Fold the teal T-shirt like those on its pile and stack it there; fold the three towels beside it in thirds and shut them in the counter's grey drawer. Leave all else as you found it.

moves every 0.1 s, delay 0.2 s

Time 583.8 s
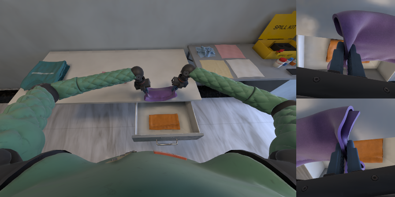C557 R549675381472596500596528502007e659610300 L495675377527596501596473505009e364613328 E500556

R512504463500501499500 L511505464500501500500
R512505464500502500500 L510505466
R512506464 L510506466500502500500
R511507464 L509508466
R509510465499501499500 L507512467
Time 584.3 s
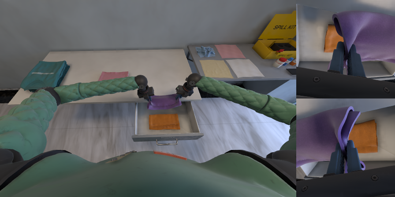C557 R555677363472596500596528500007e668607287 L501678360527596501596473503008e365618326 E500556

R508514467e509495484 L506517469500501500500e505512494
R506520471500501500500 L504522473
R505526475 L502527477500501500500
R504531479 L501530481
R503532484500501499500 L501531485
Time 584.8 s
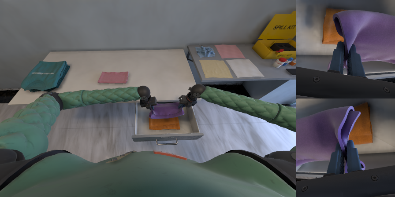C557 R559685347472596500596528499007e674604277 L505687345527596500596473501008e367624322 E500556

R503534489 L500534490
R501535492 L499535494e506511494
R501535495 L499534496
R501532497 L499531497
R502527498 L498526497
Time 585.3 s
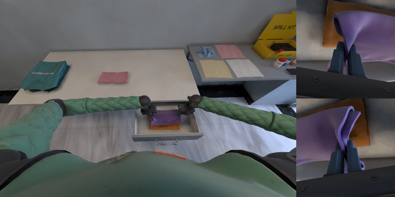C557 R560703341472596500596528498007e673609272 L506704340527596500596473501008e369632317 E500556

R501523497 L498522498
R501517498 L498517499
R501513499e495506505 L498512499
L498506500
R500501500
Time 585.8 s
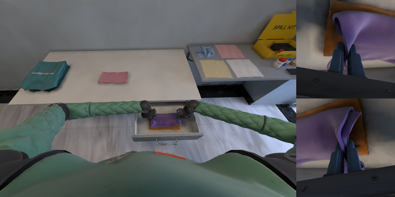C557 R560716341472596500596528498007e670615271 L506716339527596500596473501008e371637314 E500556

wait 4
L498499499
hold
hold
R501499499
R500501500 L498501500500501500500
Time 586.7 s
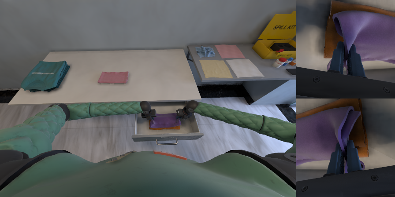C557 R560717341472596500596528498007e670615272 L506717339527596500596473501008e371638313 E500556

R500503500 L499503500
R500505500 L499504500
R500505500 L499504499
R500505500500501500500 L499504499
R500504500 L499505499
